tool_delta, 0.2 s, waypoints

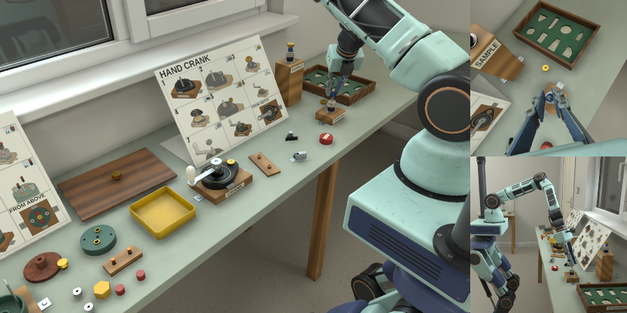R 313 568 1167, -2 90 44, 100 -1 6, 19. Camera 1418, -2 58 81, 100 3 0

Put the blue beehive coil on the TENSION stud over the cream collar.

R496500509500500498498
